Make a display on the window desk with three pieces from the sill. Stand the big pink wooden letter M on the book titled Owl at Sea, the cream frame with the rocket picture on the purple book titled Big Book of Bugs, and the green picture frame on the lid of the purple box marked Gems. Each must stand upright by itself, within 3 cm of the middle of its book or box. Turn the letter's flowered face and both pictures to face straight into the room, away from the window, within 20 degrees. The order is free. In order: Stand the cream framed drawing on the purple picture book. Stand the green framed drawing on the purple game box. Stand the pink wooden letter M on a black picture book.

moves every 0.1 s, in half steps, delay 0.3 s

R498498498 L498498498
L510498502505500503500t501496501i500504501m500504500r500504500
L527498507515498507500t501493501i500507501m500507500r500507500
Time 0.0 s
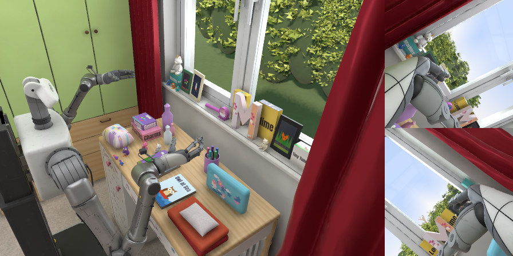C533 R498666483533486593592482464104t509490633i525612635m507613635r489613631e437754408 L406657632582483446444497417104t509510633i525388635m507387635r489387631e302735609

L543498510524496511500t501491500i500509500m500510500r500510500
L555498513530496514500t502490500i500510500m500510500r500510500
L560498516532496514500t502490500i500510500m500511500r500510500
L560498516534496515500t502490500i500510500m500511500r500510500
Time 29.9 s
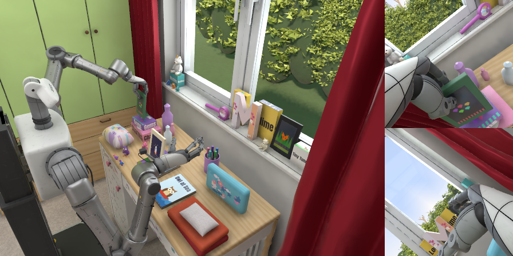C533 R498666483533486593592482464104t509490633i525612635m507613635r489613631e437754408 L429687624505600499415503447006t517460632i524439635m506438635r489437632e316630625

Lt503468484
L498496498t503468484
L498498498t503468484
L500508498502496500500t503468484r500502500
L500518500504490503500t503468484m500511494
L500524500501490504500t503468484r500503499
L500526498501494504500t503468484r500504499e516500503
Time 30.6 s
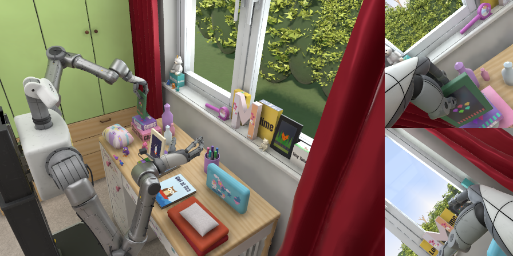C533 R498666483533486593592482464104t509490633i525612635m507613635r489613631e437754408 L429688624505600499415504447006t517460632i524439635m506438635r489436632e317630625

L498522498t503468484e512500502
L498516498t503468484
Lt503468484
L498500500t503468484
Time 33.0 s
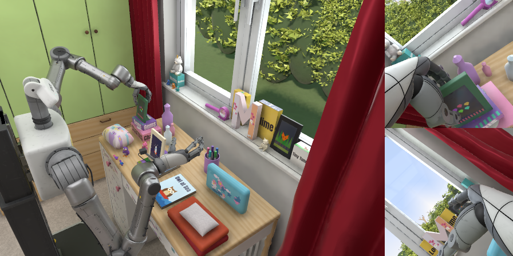C533 R498666483533486593592482464104t509490633i525612635m507613635r489613631e437754408 L430695624502600501418502442060t512487634i525412635m507411635r489411632e320631626

L505446503
L509422506
L511410508500498498500
L503404515505498493500e495472485
L492410521510496490500e478478486
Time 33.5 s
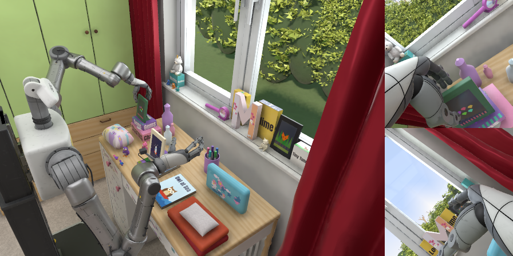C533 R498666483533486593592482464104t509490633i525612635m507613635r489613631e437754408 L431685625502600500418502442060t512487634i525412635m507411635r489411632e320628625

L475432526516494483500
L463456531521494478500
L459474535521494476500
L459480533522492474500
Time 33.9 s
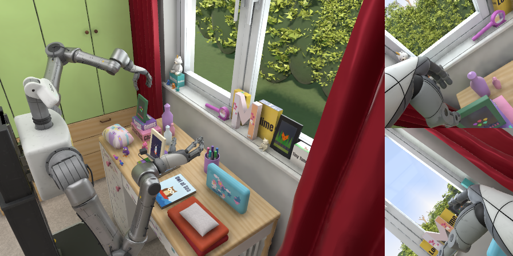C533 R498666483533486593592482464104t509490633i525612635m507613635r489613631e437754408 L431668629509599506420510441060t512487634i525412635m507411635r489411632e315625622

L459480531522492474500
L460482529519494475500
L467486522516494481500
L477490516511496486500
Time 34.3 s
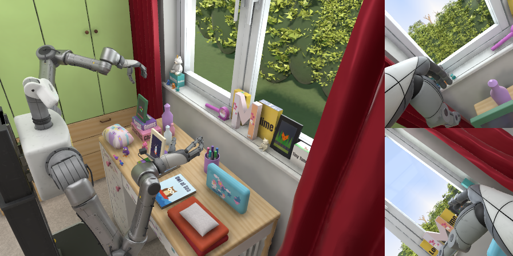C533 R498666483533486593592482465104t509490633i525612635m507613635r489613631e437754408 L422661638528593524429537440060t512487634i525412635m507411635r489411632e301631622

L489496506505498493500
L496498501
hold
hold
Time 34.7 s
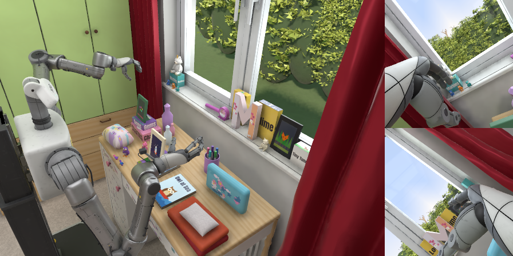C533 R498666484533486593592482465104t509490633i525612635m507613635r489613631e437754408 L418659643537587533436550442060t512487634i525412635m507411635r489411632e293635621

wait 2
R498496498 L498496498
R498490498e498490498 L498488498e502488500
R498480498e496480499 L498480498e502476500
R498472498e496472499 L498470498e502468500
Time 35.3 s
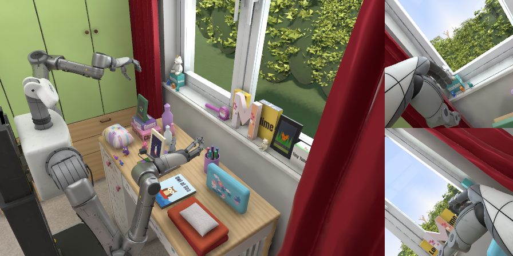C533 R498665484533486593592482464104t509490633i525612635m507613635r489613631e438754408 L417658643537587533436550442060t512487634i525412635m507411635r489411632e293635621

R498464498e500464500 L498462498e502464500
R498454498e505458503 L498454498e504460501
R498446498e513452505 L498446500e504456501
R498448498e510454502 L498448500e502456500
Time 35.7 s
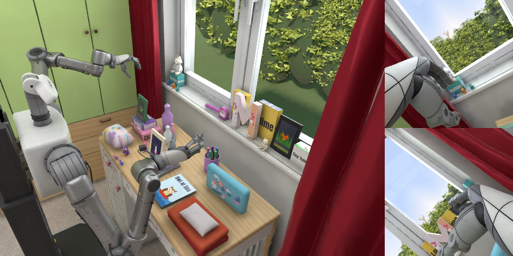C533 R498660483533486593592482464104t509490633i525612635m507613635r489613631e437748408 L417652643537587533436550442060t512487634i525412635m507411635r489411632e293629621

R498456498e502458502 L498454498e502458500
R498460500e498460502 L498460498e502460500
R498458500e500460502 L498458498e504458501
R498456498e502460502 L498456498e504458501
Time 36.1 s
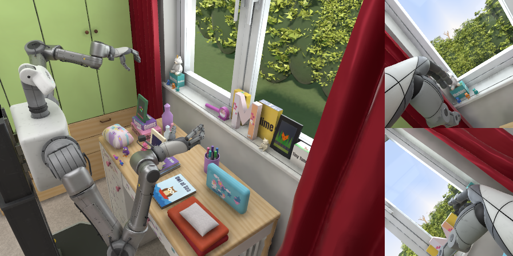C533 R498648483533486593592482464104t509490633i525612635m507613635r489613631e439738408 L417641643537587533436550442060t512487634i525412635m507411635r489411632e293620620

R498460498e498460500 L498458498e502458500
R498458498e500460500 L498458498e502458500
R498460498e500460502 L498460498e504460501
R498458498e502460502 L498458498e504460501
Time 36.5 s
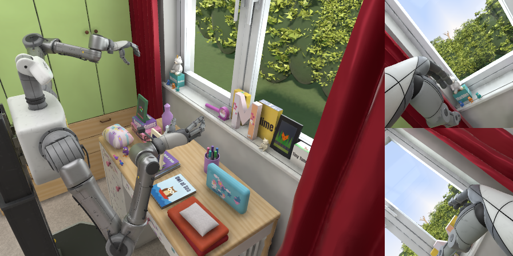C533 R498640484533486593592482464104t509490633i525612635m507613635r489613631e439729408 L417633643537587533436550442060t512487634i525412635m507411635r489411632e293610620

R498460498e500460502 L498458498e504460501
R498458498e500460502 L498458498e504460501
R498456498e502458502 L498456498e502458500
R498456498e502458502 L498456498e502458500
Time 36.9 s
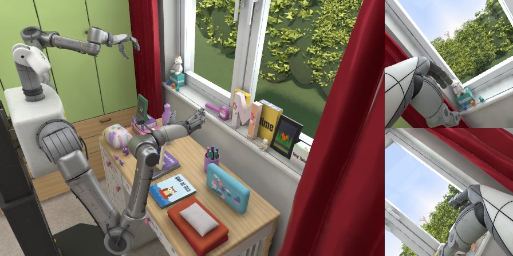C533 R498630483533486593592482464104t509490633i525612635m507613635r489613631e439720408 L418623643537587533436550442060t512487634i525412635m507411635r489411632e293601620

R498458498e500460500 L498458498e502460500
R498460498e498462500 L498460498e502460500
R498460500e498462502 L498458498e502460500
R498458500e500460502 L498456498e504458501
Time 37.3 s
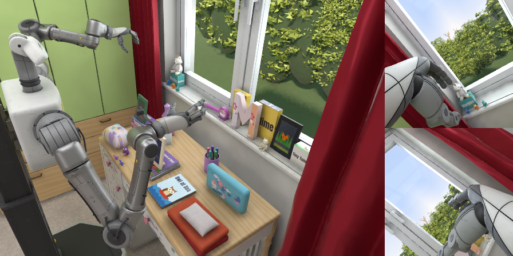C533 R498622483533486593592482464104t509490633i525612635m507613635r489613631e439711408 L418615643537587533436550442060t512487634i525412635m507411635r489411632e293592620

R498458498e500460502 L498458500e502458500
R498460498e498460500 L498458498e502460500
R498462498e496462499 L498460498e502460500
R498468498e490466500 L498468498e502462502
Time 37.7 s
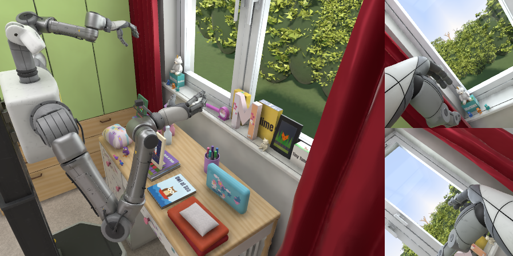C533 R498613484533486593592482464104t509490633i525612635m507613635r489613631e439702408 L418606643537587533436550442060t512487634i525412635m507411635r489411632e293583620

R498478498e488476500 L498478498e502470502
R498486498e494486501 L498488498e502484500
R498494498e502496502
R498498498
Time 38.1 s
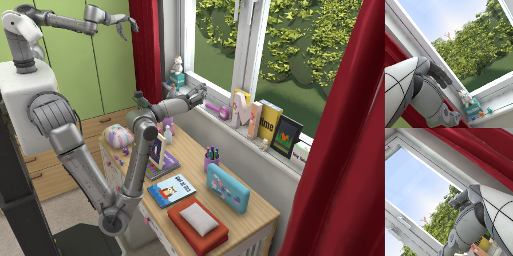C533 R498606484533486593592482464104t509490633i525612635m507613635r489613631e437694408 L418599643537587533436550442060t512487634i525412635m507411635r489411632e293575621

hold
hold
hold
R496496499502498500500
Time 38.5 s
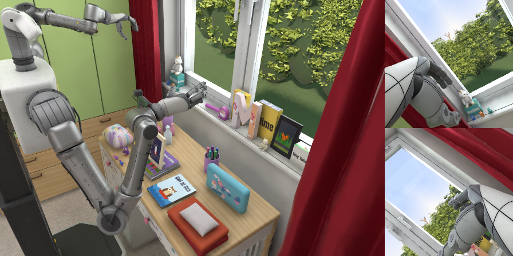C533 R498606484533486593592482464104t509490633i525612635m507613635r489613631e437694408 L418599643537587533436550442060t512487634i525412635m507411635r489411632e293575621

R493494507506494501500
R488488520513484505500e511496506
R479480535524470511500e517490505
R470470547535458519500e522490511
R461462551544448525500e527488516
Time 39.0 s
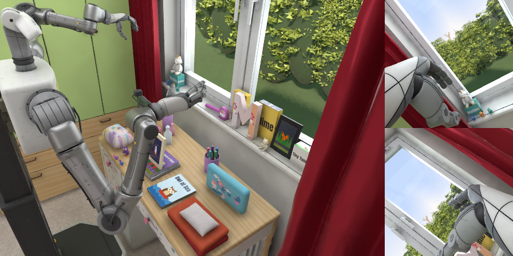C533 R496605486528482594594485469104t509490633i525612635m507613635r489613631e438694409 L418599643537587533436550442060t512487634i525412635m507411635r489411632e293575621

R457454551550438534500e531486516
R460446549557428544500e537482520
R467442542562420557500e538478522
R481440533566414570500e540476522
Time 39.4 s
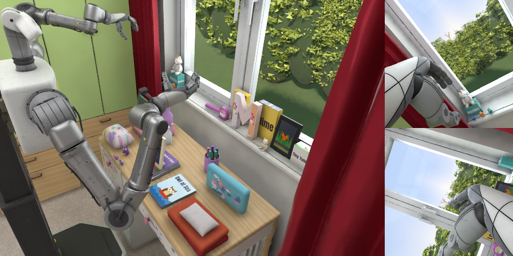C533 R486594499494449586598512514104t509490633i525612635m507613635r489613631e444692412 L418599643537587533436550442060t512487634i525412635m507411635r489411632e293575621

R503442527565410584500e544474525
R530450524563408596500e546470525
R559464530560408608500e546468527
R588484540558410618500e545466531
